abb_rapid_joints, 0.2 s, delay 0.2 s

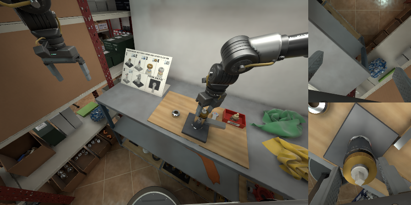R joints 127 35 -124 121 -66 20 -25, 460 -263 150, 0 0 -100, 28 -96 0, 58. L joints 139 29 -129 85 -83 42 134, 542 327 309, 0 0 -100, 0 100 0, 110. Torso joints 724. Base. Camera 132 -3 543, 72 -3 -70, -4 -100 0
T_ROB_R: MoveAbsJ [126.9,35.2,-123.6,120.8,-66.1,20.1,-25.4], vmax, fine, tool0;
T_ROB_R: g_MoveTo 57.9;
T_ROB_L: MoveAbsJ [138.7,28.7,-129.4,85.2,-83.5,42.0,133.9], vmax, fine, tool0;
T_ROB_L: g_MoveTo 110.0;
Set_torso [723.6];
Set_base [0.0,0.0,0.0];

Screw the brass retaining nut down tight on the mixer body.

T_ROB_R: MoveAbsJ [128.7,34.5,-126.2,121.1,-63.8,20.4,-76.5], vmax, fine, tool0;
T_ROB_L: MoveAbsJ [138.7,28.7,-129.4,85.1,-83.5,42.0,133.9], vmax, fine, tool0;
Set_base [0.2,0.0,0.0];
